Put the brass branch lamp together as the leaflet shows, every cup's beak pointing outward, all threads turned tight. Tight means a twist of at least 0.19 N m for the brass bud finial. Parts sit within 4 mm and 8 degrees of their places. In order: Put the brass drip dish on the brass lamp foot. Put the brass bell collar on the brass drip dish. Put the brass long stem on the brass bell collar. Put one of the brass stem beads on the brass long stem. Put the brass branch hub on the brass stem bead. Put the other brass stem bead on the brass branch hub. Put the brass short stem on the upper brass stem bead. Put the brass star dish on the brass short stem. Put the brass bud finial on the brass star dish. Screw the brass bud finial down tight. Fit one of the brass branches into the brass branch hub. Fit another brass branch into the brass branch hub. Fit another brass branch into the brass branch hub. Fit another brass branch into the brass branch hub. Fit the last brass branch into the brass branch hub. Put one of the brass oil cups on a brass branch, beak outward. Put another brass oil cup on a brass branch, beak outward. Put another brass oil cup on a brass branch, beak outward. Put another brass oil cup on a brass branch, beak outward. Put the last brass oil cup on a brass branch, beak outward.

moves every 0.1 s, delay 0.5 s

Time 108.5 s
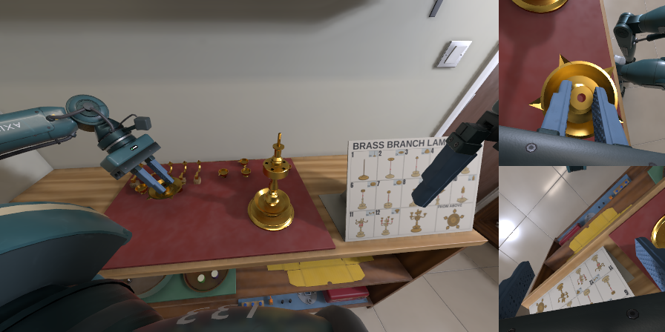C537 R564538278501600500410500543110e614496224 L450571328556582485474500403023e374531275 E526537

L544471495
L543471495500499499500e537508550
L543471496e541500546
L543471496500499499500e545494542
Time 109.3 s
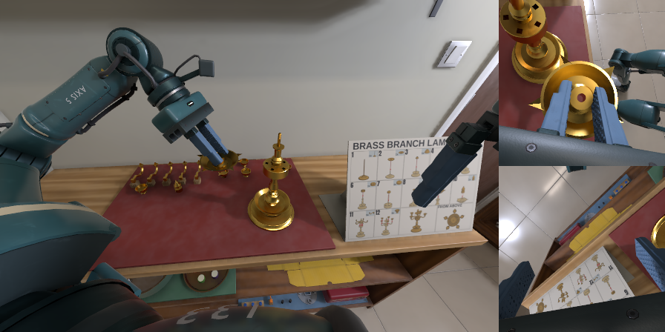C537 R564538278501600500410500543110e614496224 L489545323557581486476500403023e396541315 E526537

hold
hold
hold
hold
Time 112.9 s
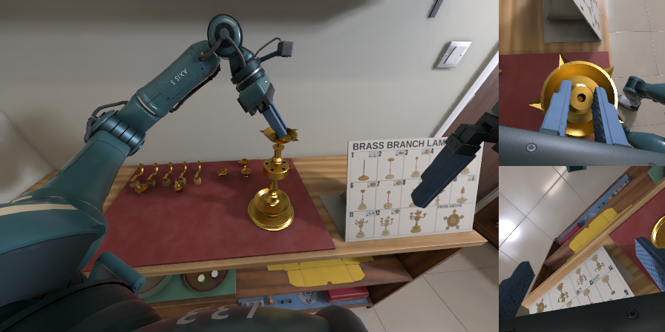C537 R564538278501600500410500543110e614496224 L519543342558581489481500402023e427540332 E526537

hold
hold
L500504500
L500508500
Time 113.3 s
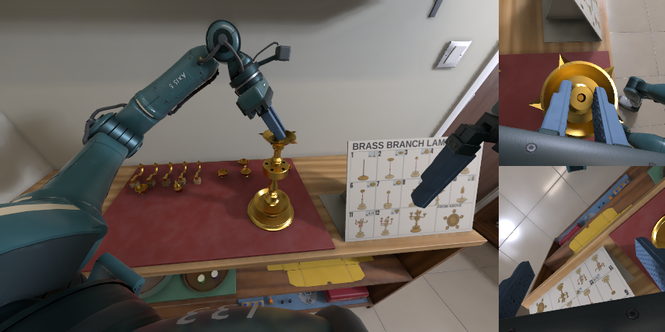C537 R564538278501600500410500543110e614496224 L519545342558581489481500402023e425542332 E526537

L500509500
L500508499
L500505499
hold
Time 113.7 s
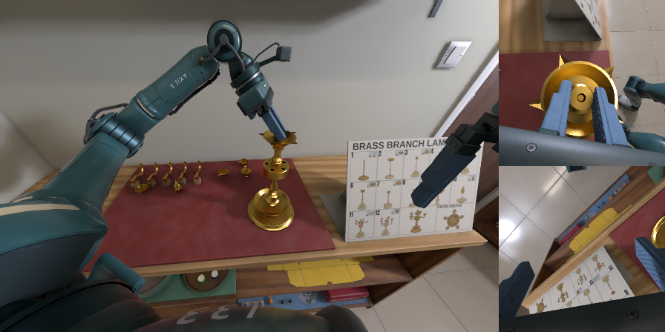C537 R564538278501600500410500543110e614496224 L519546342558581489481500402023e425542332 E526537

hold
L500502500500500500512
hold
hold
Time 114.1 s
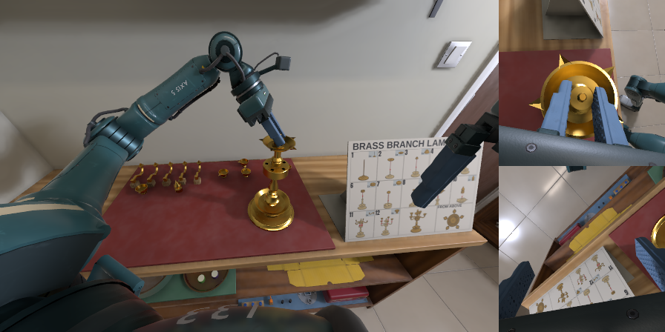C537 R564538278501600500410500543110e614496224 L519549342558581489481500402023e425543332 E526537

hold
hold
hold
L494495501
L487491502
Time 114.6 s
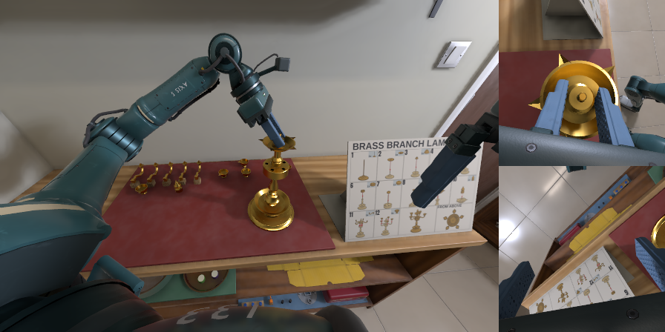C537 R564538278501600500410500543110e614496224 L519549342558581489481500402035e424544332 E526537

L483488503
L482487504500499501500
L481489505500493502500
L479494507501486504513
L472503511500476507500
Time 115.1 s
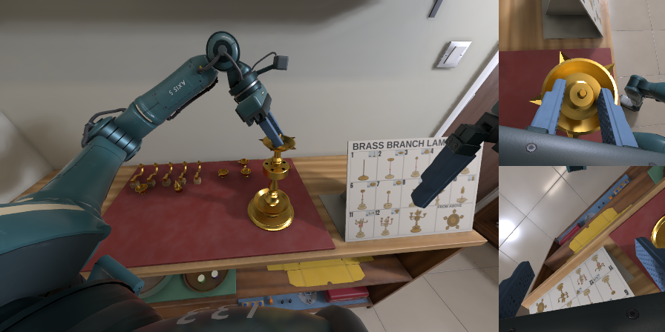C537 R564538278501600500410500543110e614496224 L517548343558581489481500402035e424543331 E526537

L463513514499468509500
L457521515499467509500
L455527515498468508500
L456531514496469508500
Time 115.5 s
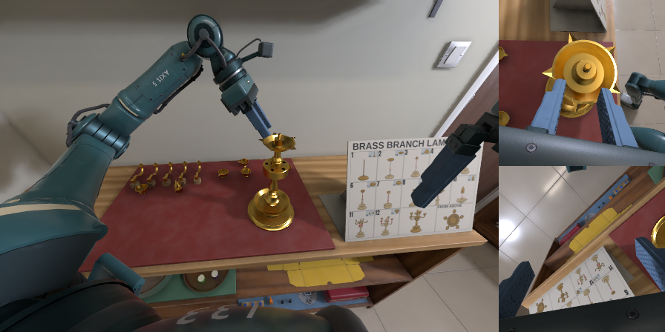C537 R564538278501600500410500543110e614496224 L507543345556583496492500400035e417540329 E526537

L456533513495470507500
L456533513495471507500
L457533513495471506500
L458533512494470506500
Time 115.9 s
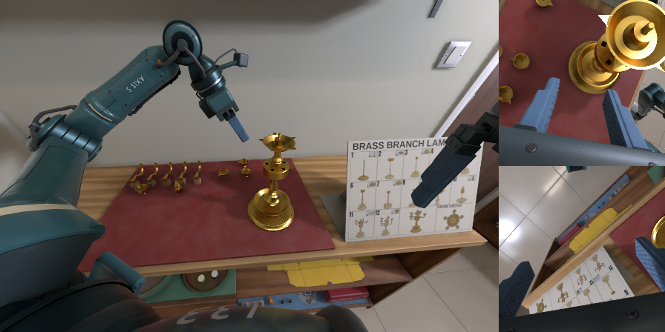C537 R564538278501600500410500543110e614496224 L490551352541589518540500408048e404540322 E526537

L458534511492468505500
L458534511492467504500
L458534511491466503500
L460533510491466502500
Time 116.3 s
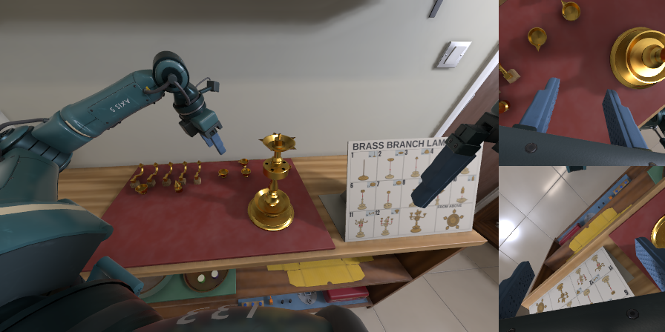C537 R564538278501600500410500543110e614496224 L473564357524594525573500431048e397542315 E526537

L460533510491465501500
L461533509491466499500
L463532508491468498500
L470526507493474498500
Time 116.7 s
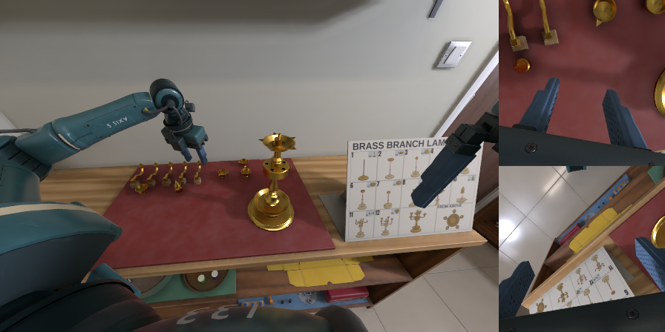C537 R564538278501600500410500543110e614496224 L454580362506598520597500474048e391543309 E526537

L479519506495481499500
L489510503498490499500
hold
hold
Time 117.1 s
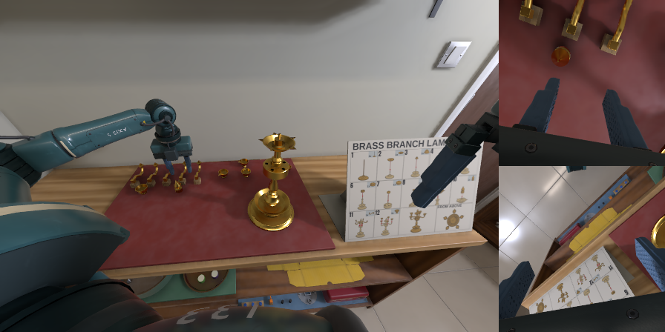C537 R564538278501600501410500543110e614496224 L436595366499600506596500527048e388544306 E526537

hold
hold
hold
hold
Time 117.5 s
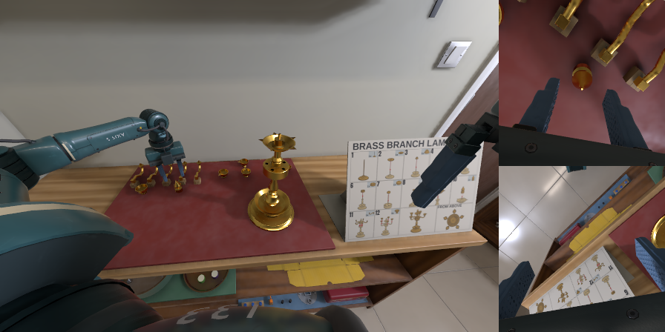C537 R564538278501600500410500543110e614496224 L428602368500600500587500549048e387545304 E526537

L501499501
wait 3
L501512498
L502524497
L501529497
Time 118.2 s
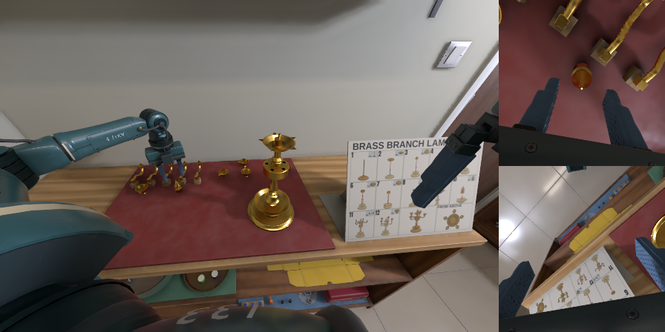C537 R564538278501600500410500543110e614496224 L429601368500600500587500549048e387545305 E526537

L501527498
L500522499
L500517500
L500509500
L500503500
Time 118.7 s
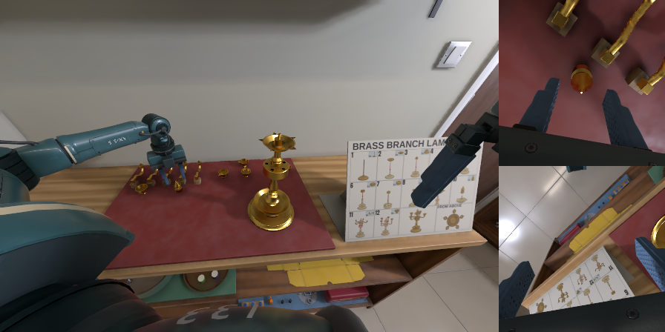C537 R564538278501600500410500543110e614496224 L429608368500600500587500549048e387547305 E526537

hold
hold
L500500500500500500460
L500500500500500500460
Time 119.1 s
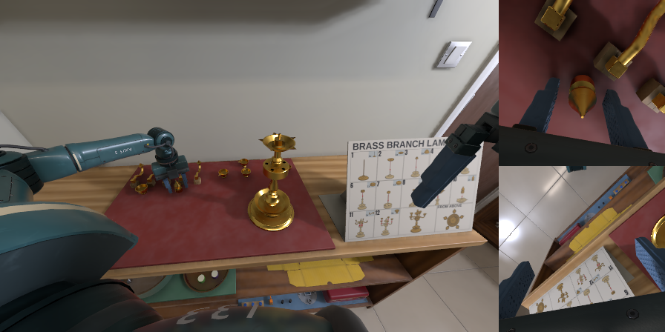C537 R564538278501600500410500543110e614496224 L429616367500600500587500549048e388548305 E526537

L500500500500500500460
L500500500500500500466
hold
hold
hold
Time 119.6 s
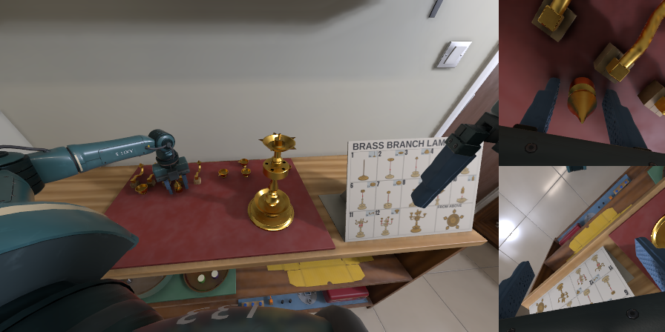C537 R564538278501600500410500543110e614496224 L429617367500600500587500549043e388548305 E526537

hold
L500491500
L501482500500499500500
L507474499500494501500
L515470498500490501500
L524465498501489500500e506496509
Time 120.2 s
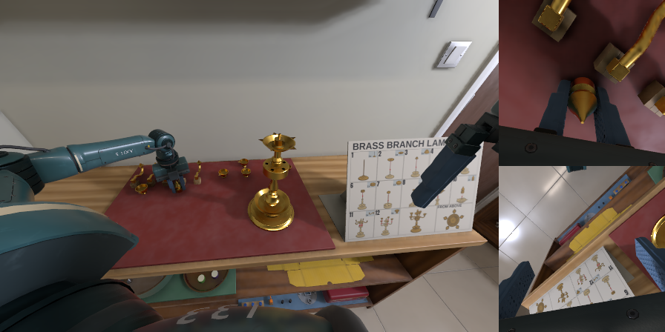C537 R564538278501600500410500543110e614496224 L429617367500600500587500549026e388548305 E526537

L531461497501490500500e510495513
L534459497501491501500e514496517
L535460497501491501500
L535461497500492501500
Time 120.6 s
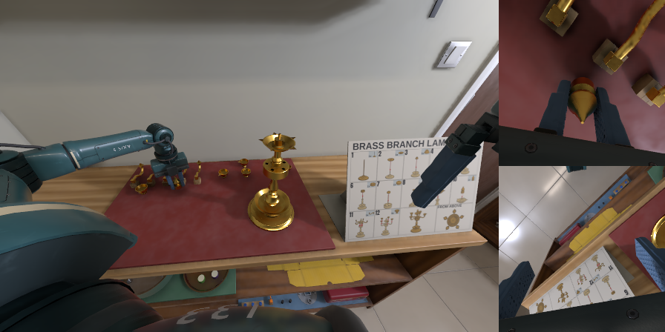C537 R564538278501600500410500543110e614496224 L430610367500600500585500552026e388547305 E526537

L536461497500493500500
L536461497501493500500
L536461497501492501500e528487522
Re500498500 L537462497500492500500e529477519
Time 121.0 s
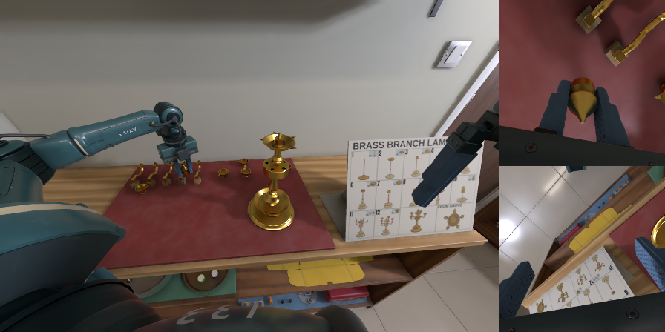C537 R564537278501600500410500543110e614496224 L445591366498600502575500566026e394544312 E526537

L537463497500491500500e529469516
L537463497500490500500e529465512
L537462496500489500500e529463508
L538463495500487499500e530460504
